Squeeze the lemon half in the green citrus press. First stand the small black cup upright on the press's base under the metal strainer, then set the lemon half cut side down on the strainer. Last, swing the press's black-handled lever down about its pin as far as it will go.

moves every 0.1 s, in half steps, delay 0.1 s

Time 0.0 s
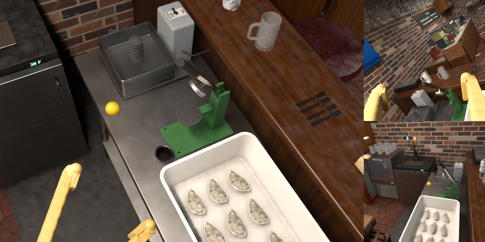C557 R479670322542515589578544456140

hold
R500508514500498502500
R498522536499496504460
R497538556499494506460
R495546568497492508460
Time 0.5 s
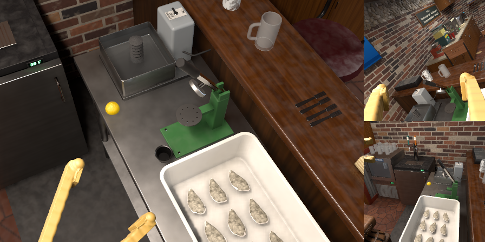C557 R479674329540516590578546457131

R496552576494492509460
R496556580494494509465
R493560582494494509500
R491564584493494509500
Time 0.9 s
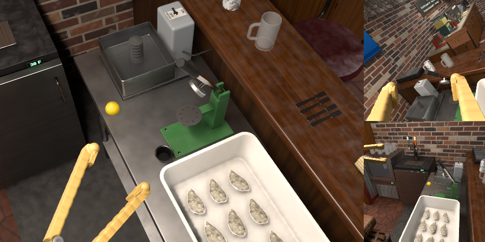C557 R478686345535522591577549459095

R491568586493494509500
R489572585491494507500
R489574585489496506500
R489576583489496506500
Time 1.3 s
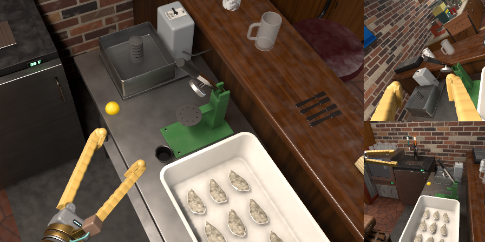C557 R476699361531529591576550458087

R487578581489496506500
R488578579487498506500
R488580579487500504500
R488582577485500504500
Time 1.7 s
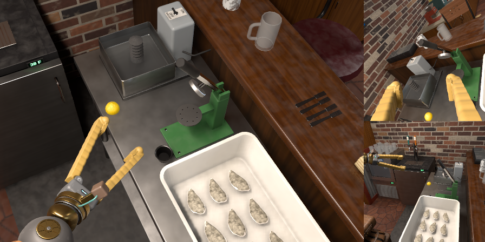C557 R473718381529539587574549453087

R487584573485500504500
R487586571486502502500
R487588569484502499500
R490590565484502499500
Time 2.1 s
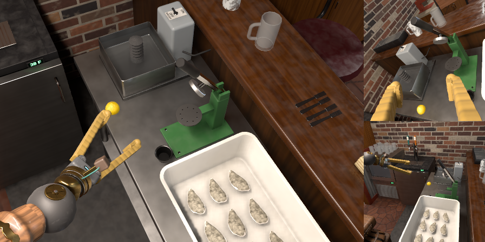C557 R471737396531549581572544446087

R492592564484502499500
R493594560482504499500
R495596556482506497500
R498598552482506497500
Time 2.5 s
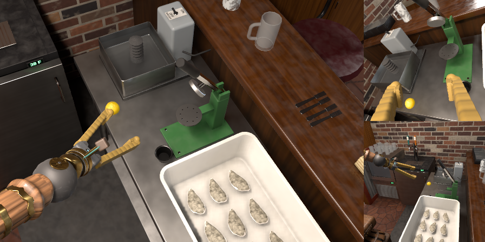C557 R469754408534558575571537440087

R503602547482506497500
R510604542481508495500
R516604537481510493500
R524604530481510493500
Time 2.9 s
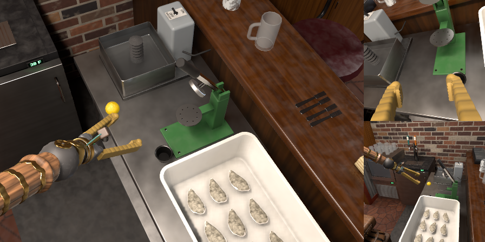C557 R471779419541567562567524430087

R533602521481512493500
R547600509481516493500
R555594498481516491500
R558578491483516491500
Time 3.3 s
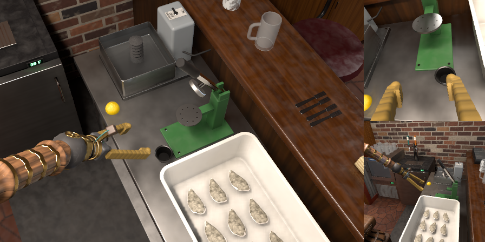C557 R480800421550572548561510421087

R557560487485514492500
R545540487491512493500
R530522491495508495500
R515508494496504497500
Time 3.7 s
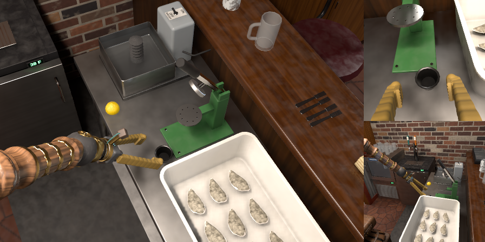C557 R490810419557573538554501416087

hold
hold
R498500500
R500502500
R511514508
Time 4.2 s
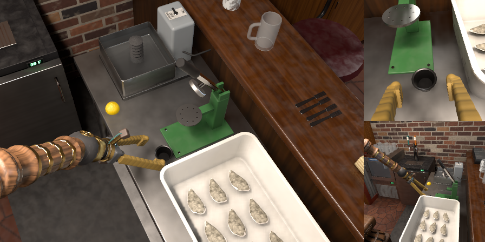C557 R491810418557573537554500416087

R522528514
R529540519
R533542521
R531540521
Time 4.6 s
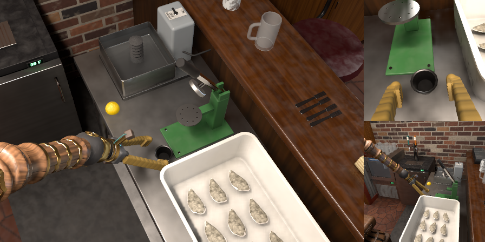C557 R495817421557573537554500416087

R526532516500502498474
R520524511
R515516508
R507510505
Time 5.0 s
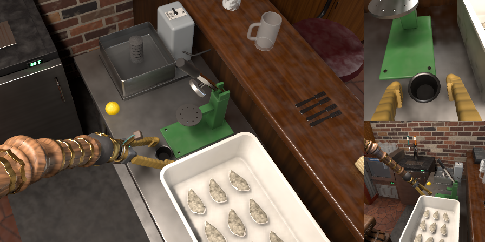C557 R501823425558573536553499415087

hold
R500498500
hold
hold
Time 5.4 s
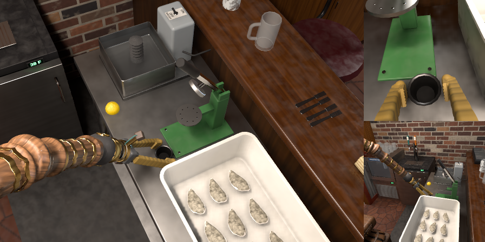C557 R501824425558573536553499415066

hold
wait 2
R498480502500500500494
R497462508
R506460523
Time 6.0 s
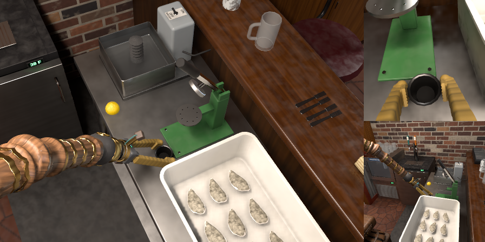C557 R501821426558573536553500415063

R522470540
R544486557
R560500568
R567510565
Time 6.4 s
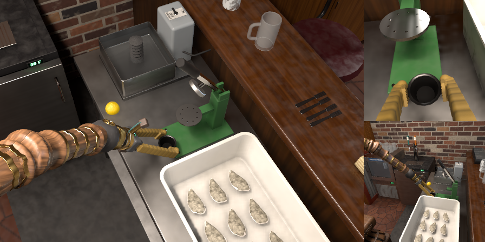C557 R506816433558573536553499415063

R562512558
R550514544
R538516530
R525512518
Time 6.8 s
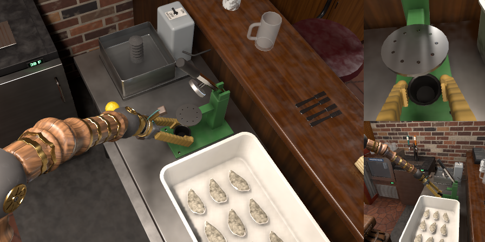C557 R519820445558574535553499415063

R514508512
R505502505
hold
R500500500
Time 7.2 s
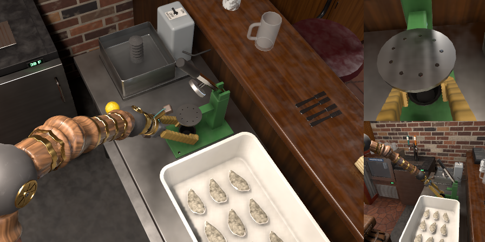C557 R522822448558573536553500415063

R500500500
R500500500500500500511
hold
hold
hold
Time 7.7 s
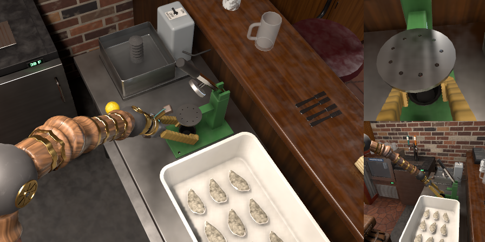C557 R522822448558573536553500415067

hold
hold
R496496497
R482484487
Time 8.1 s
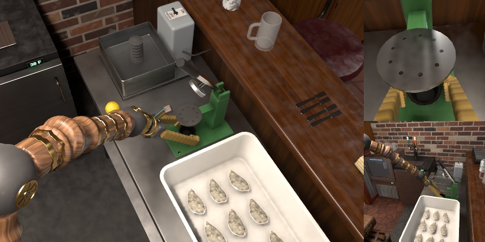C557 R522822448558573536553500415074

R461472478500500500504
R435462476
R416462481500498502500
R401470499
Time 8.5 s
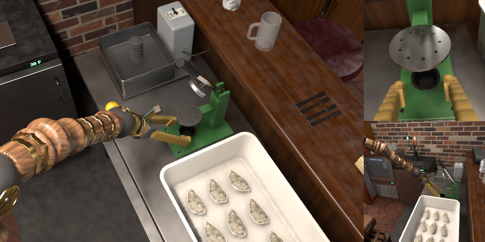C557 R509815444558573537554500416078

R394484518500498500500
R393492534500496500500
R396496540500494500500
R396500544500494502500
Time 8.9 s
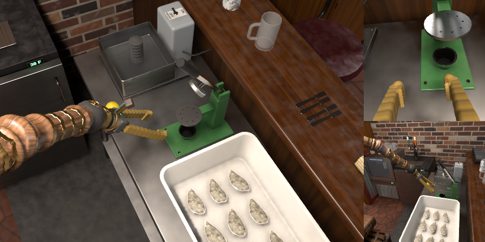C557 R490812449558572538555500417078

R396502544500496502500
R396502546500494502500
R398502547
R398500547502494500500
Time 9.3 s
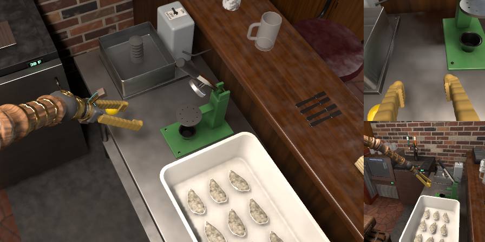C557 R465812460556572540558499419078

R400500545
R409498540502496502500
R422500532500496502500
R444500522
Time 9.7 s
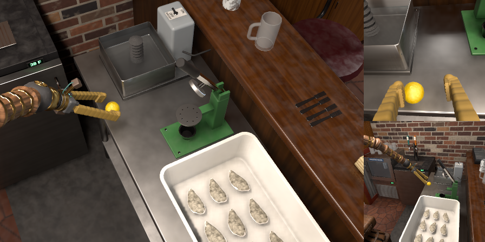C557 R445812468555572541560500420078

R463498514
R483496505
hold
R500500500
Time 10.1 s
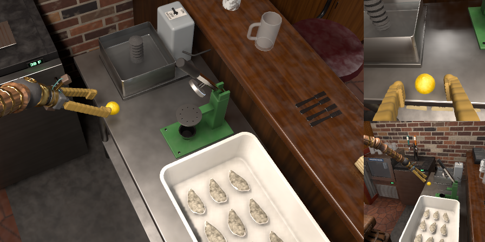C557 R440812470555572542560500420078

hold
R502502500
R511512508
R520528515
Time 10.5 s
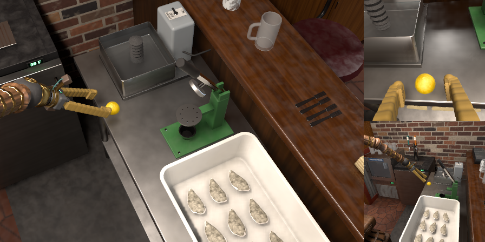C557 R441813471555572542561500421078

R529540523
R532542525
R531540523
R525530520502500500463
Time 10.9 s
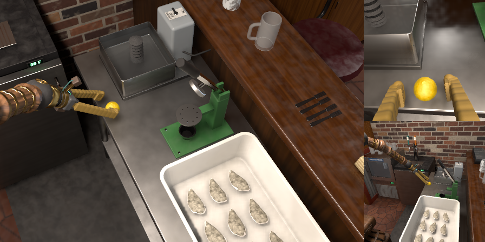C557 R448822476555573542561500420078

R518524515
R515516510
R507508505
hold
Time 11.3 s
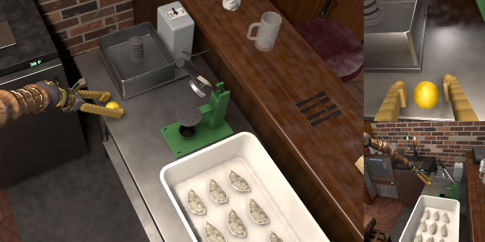C557 R451826478555572542561500420064

hold
hold
hold
hold
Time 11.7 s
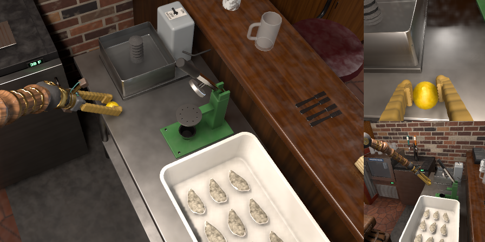C557 R451826478555572542561500420046

R503472496
R507444491
R521418481
R537408473500502500500
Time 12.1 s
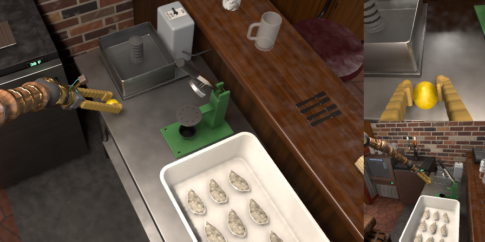C557 R453816476555572542561500421045

R554408466
R567416462500504500500
R577426459500504498500
R583434460500506498500
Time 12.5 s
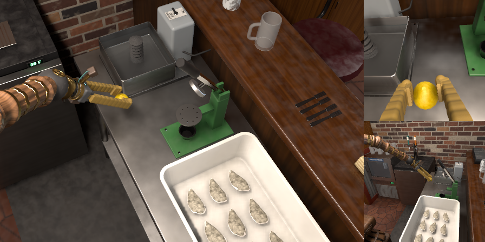C557 R464800469555573542560501420045

R591446460
R596452458498504498500
R599462461498504498500
R601466461500506498500
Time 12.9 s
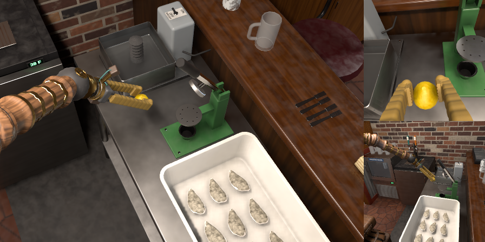C557 R486788460556573540557500418045

R605476462500506498500
R605484464
R602496469500504498500
R597504473
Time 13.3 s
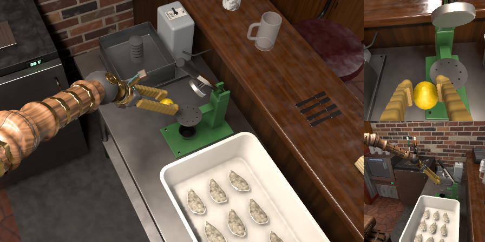C557 R508785452557572538555501416045

R580512480
R559514485
R537514494498502498500
R521512497
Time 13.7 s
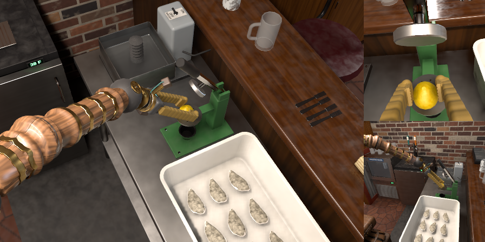C557 R522787449558572538554500416045

R508508499500502500500
hold
hold
hold
R498500500500500500517
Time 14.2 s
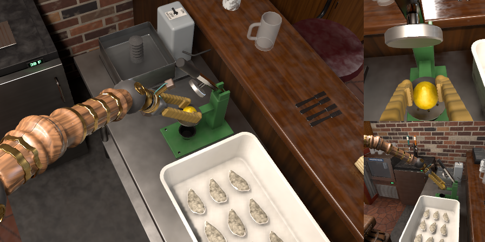C557 R523788449558572537554500416045

hold
R500500500
hold
hold
hold
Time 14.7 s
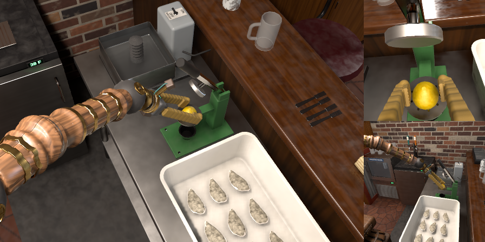C557 R523789449558572537554500416062

R491488494
R478472486
R461448476
R448430468
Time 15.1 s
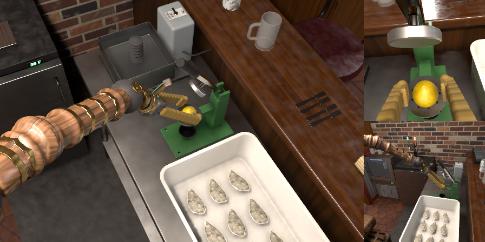C557 R520785447558572537554500416063

R443414465500500500460
R444412467500502502460
R448408472498502502460
R451404474498504502500
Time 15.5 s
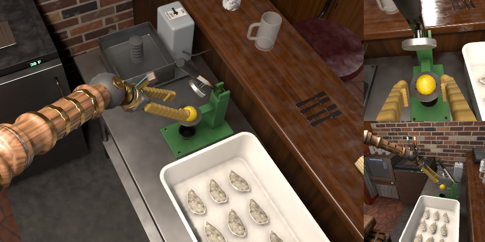C557 R508767440559572537553501415063

R459400477
R464396482500504500500
R474394486
R483394491500504500500
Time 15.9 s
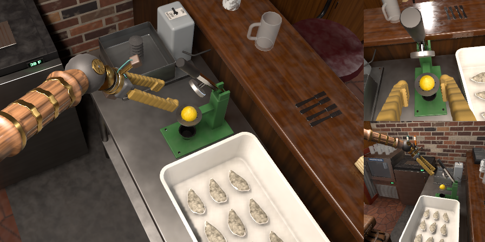C557 R499745435559572535551500414062

R492390497500504502460
R501390504498504500460
R517394511500504500460
R535404520500504500466
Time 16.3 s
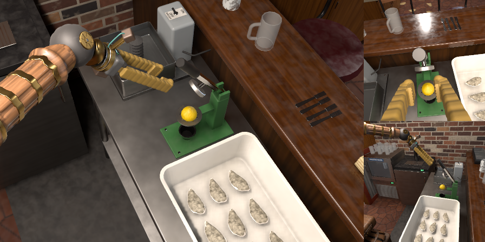C557 R498722435560573533549500413029

R552424530
R565454537500502498500
R571488537
R569518537500502498500
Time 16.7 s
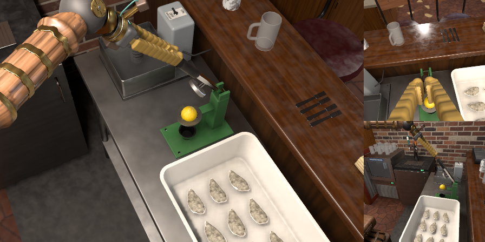C557 R510708442559574532547500412000

R556528529
R536528518
R517518509
R508508503
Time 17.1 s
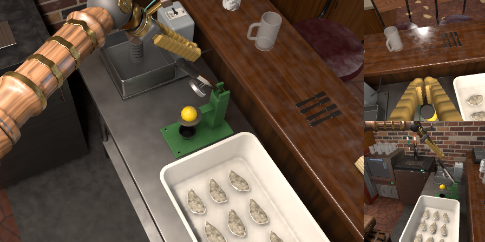C557 R520714447560574531546500411000

R502500500
hold
hold
R487506494
R472514485500502498500
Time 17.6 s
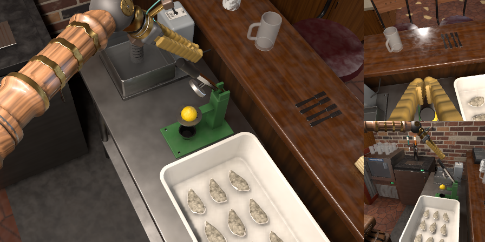C557 R520714447560573532546500411000

R455528477
R445544473
R435562465500500502500
R431574463
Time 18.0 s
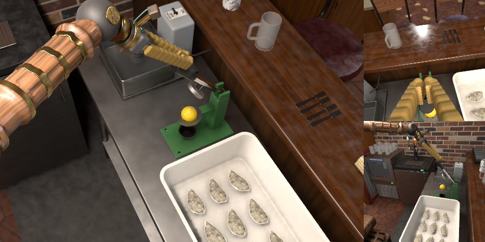C557 R511721442562572532546500411000

R433582465
R438588468
R444594471
R449596474
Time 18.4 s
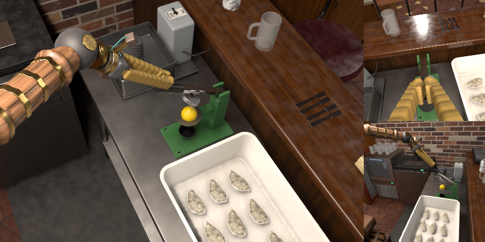C557 R498738436562571532546500411000

R459598479
R466594483
R476582488
R483564491
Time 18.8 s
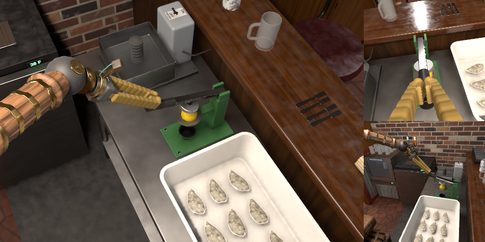C557 R491756432562571532546500411000

R489550494
R492540497
R494536497
R496536499
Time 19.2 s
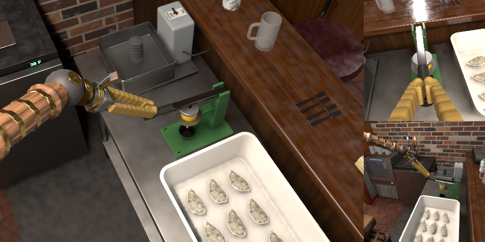C557 R489763431562572532546500411000

R496540499
R496544499
R496546499
R498548500
